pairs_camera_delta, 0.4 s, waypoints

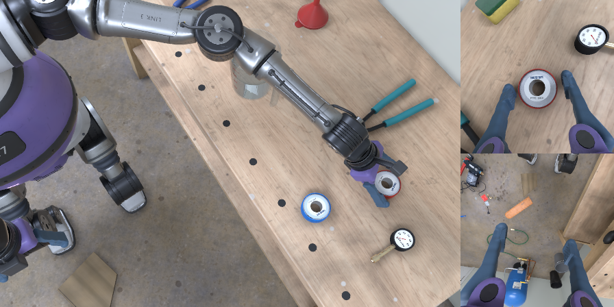R -355 183 789, 0 38 93, 85 -49 20, 100. L 357 68 1011, 61 50 61, -36 87 -35, 82. Camera 984, 0 -38 -93

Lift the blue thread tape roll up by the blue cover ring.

R: position x=+12 y=+1 z=+7 rotation rx=+6.9 ry=+2.0 rz=+3.6 grip=-5 | L: position x=-6 y=-7 z=-23 rotation rx=+0.3 ry=-0.7 rz=+1.1
